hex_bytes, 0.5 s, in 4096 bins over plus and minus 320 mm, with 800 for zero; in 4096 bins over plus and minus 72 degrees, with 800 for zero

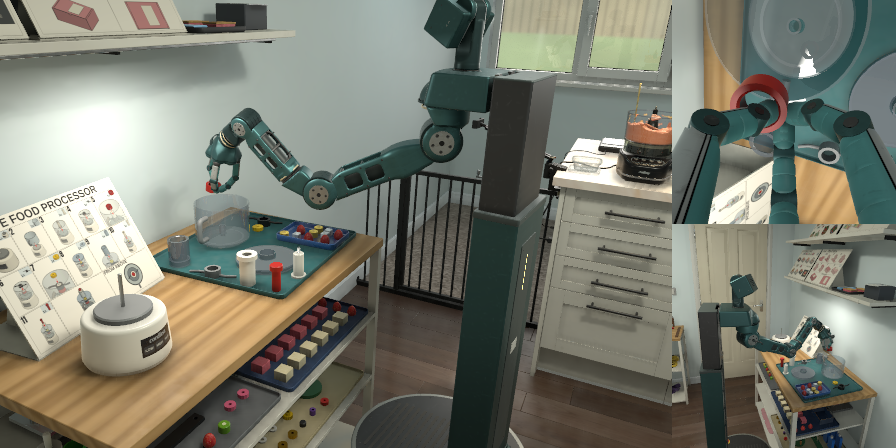R -327 502 1619, -22 96 15, 69 26 -67, 2, tips 0 -12 152, 7 4 151, -7 4 151. Base. Camera 699, 1 35 94, 100 -2 0

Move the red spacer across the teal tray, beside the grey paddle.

6ACA4E9BD800800800FFF8008008008067F97FF7FE7F97FE800800800
